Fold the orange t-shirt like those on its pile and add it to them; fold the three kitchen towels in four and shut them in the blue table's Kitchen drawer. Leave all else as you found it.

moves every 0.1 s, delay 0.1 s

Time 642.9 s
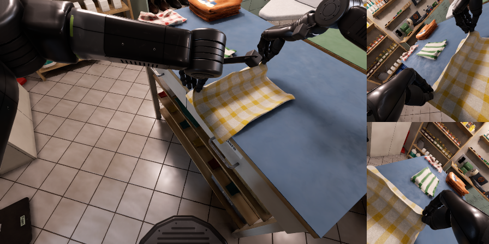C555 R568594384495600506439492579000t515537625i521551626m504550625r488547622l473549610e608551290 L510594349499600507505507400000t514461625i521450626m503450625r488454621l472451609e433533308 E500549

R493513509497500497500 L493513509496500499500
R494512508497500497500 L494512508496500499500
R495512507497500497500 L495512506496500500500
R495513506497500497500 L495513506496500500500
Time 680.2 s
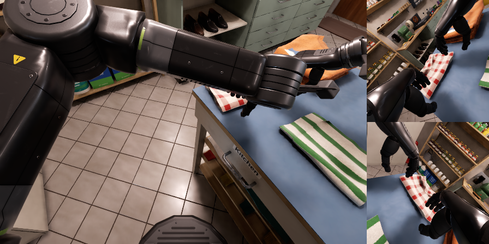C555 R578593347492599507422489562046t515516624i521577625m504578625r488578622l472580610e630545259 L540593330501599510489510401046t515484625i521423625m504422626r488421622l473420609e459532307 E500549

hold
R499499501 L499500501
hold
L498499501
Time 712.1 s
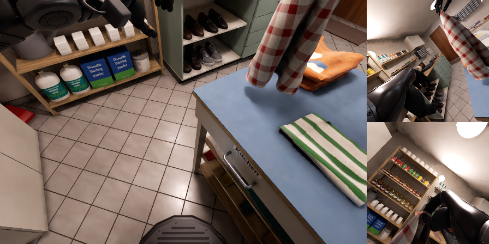C555 R571492363455567559460426553001t516541622i520556625m504558625r488553622l472555609e623525265 L486547352534582546452557434050t515486624i521421625m504421625r487420621l472419610e386544288 E500549

hold
hold
hold
hold
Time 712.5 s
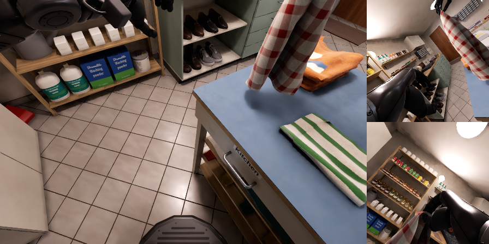C555 R571492363455567559460426553001t516541622i520556625m504558625r488553622l472555609e623525265 L486547352534582546452557434050t515486624i521421625m504421625r487420621l472419610e386544288 E500549

hold
hold
hold
hold
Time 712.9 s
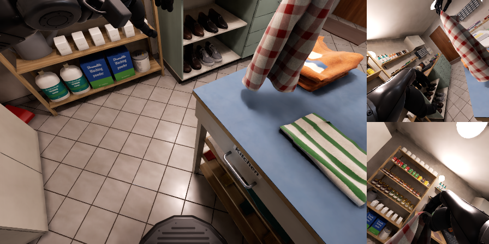C555 R571492363455567559460426553001t516541622i520556625m504558625r488553622l472555609e623525265 L486547352534582546452557434050t515486624i521421625m504421625r487420621l472419610e386544288 E500549

hold
hold
hold
hold
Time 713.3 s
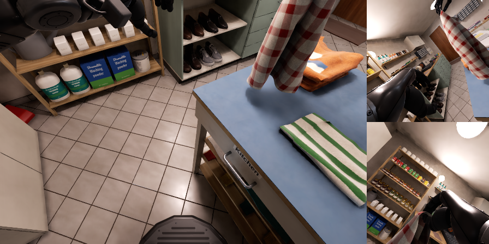C555 R571492363455567559460426553001t516541622i520556625m504558625r488553622l472555609e623525265 L486547352534582546452557434050t515486624i521421625m504421625r487420621l472419610e386544288 E500549

hold
hold
hold
hold
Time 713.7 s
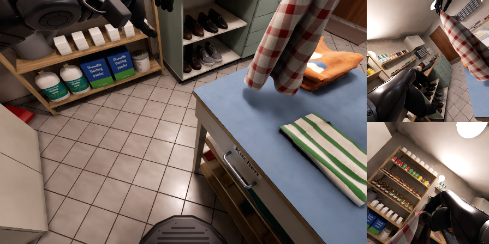C555 R571492363455567559460426553001t516541622i520556625m504558625r488553622l472555609e623525265 L486547352534582546452557434050t515486624i521421625m504421625r487420621l472419610e386544288 E500549

hold
hold
hold
hold
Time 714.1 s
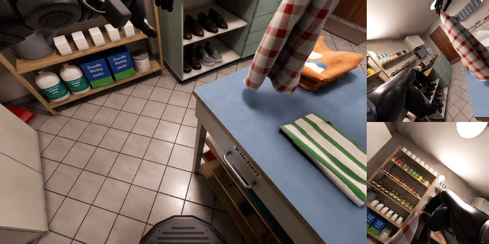C555 R571492363455567559460426553001t516541622i520556625m504558625r488553622l472555609e623525265 L486547352534582546452557434050t515486624i521421625m504421625r487420621l472419610e386544288 E500549

hold
hold
hold
hold
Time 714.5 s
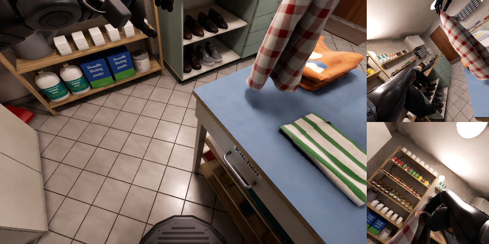C555 R571492363455567559460426553001t516541622i520556625m504558625r488553622l472555609e623525265 L486547352534582546452557434050t515486624i521421625m504421625r487420621l472419610e386544288 E500549

hold
hold
hold
hold
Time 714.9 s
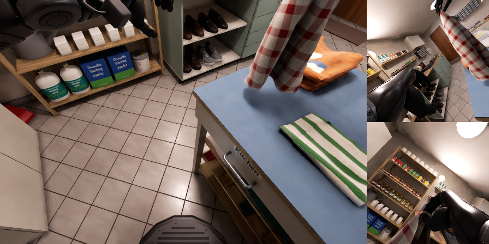C555 R571492363455567559460426553001t516541622i520556625m504558625r488553622l472555609e623525265 L486547352534582546452557434050t515486624i521421625m504421625r487420621l472419610e386544288 E500549

hold
hold
hold
hold
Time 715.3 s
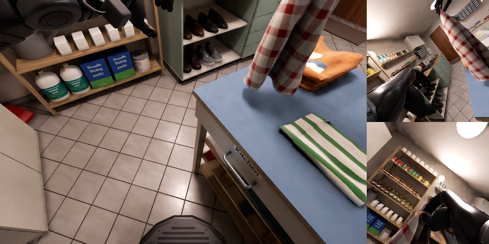C555 R571492363455567559460426553001t516541622i520556625m504558625r488553622l472555609e623525265 L486547352534582546452557434050t515486624i521421625m504421625r487420621l472419610e386544288 E500549

hold
hold
hold
E492490
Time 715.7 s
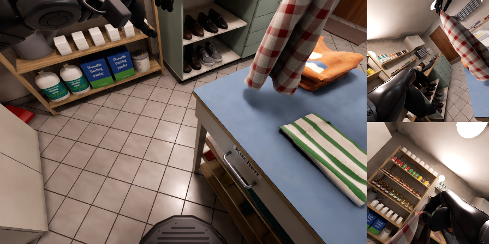C555 R571492363455567559460426553001t516541622i520556625m504558625r488553622l472555609e623525265 L486547352534582546452557434050t515486624i521421625m504421625r487420621l472419610e386544288 E500549

E472465
E445432
E422405
E413395
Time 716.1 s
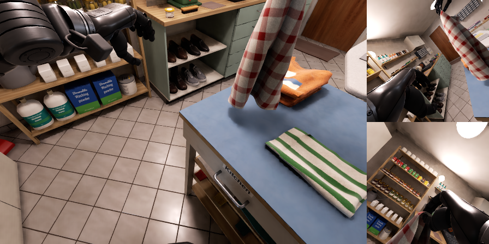C543 R547496371446567551451426546001t516541622i520556625m504558625r488553622l472555609e615529283 L465551346525582551464557427050t515486624i521421625m504421625r487420621l472419610e378549266 E490537

E423406
E448436
hold
hold
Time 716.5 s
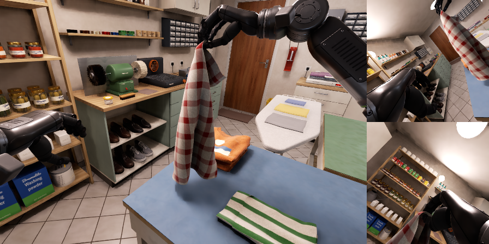C524 R509504377434567535441426532001t516541622i520556625m504558625r488553622l472555609e597537310 L436559331511582556484557420050t515486624i521421625m504421625r487420621l472419610e373556231 E475518

hold
hold
hold
hold
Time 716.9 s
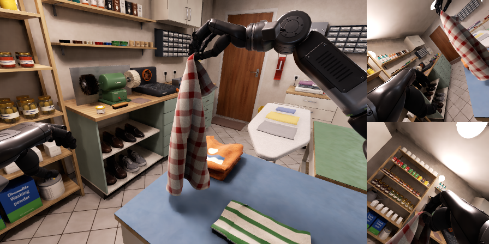C523 R507504377434567534441426531001t516541622i520556625m504558625r488553622l472555609e596537311 L435559331510582556485557419050t515486624i521421625m504421625r487420621l472419610e373557229 E474517

hold
hold
hold
hold
